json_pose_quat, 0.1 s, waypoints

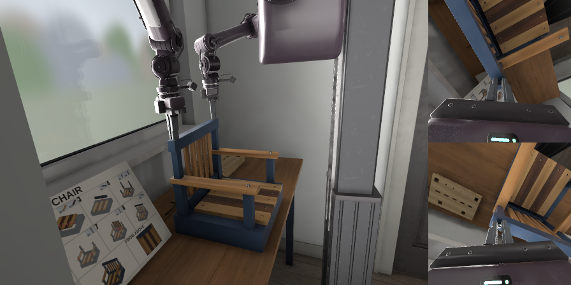R 369 -252 351, 0 0 -100, -36 93 1, 9. L 410 45 351, 0 1 -100, -78 63 0, 9. Base. Camera 57 740 546, 29 -91 -29, -96 -28 -7
{"right": {"position": [0.369, -0.252, 0.351], "rotation": [0.001, 0.184, -0.983, -0.003], "gripper": 0.009}, "left": {"position": [0.410, 0.045, 0.351], "rotation": [0.001, -0.431, 0.902, 0.002], "gripper": 0.009}, "base": [0.000, 0.000, 0.000]}

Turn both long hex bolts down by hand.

{"right": {"position": [0.369, -0.252, 0.352], "rotation": [0.000, 0.186, -0.983, -0.002], "gripper": 0.019}, "left": {"position": [0.410, 0.045, 0.352], "rotation": [0.001, -0.432, 0.902, 0.004], "gripper": 0.019}}
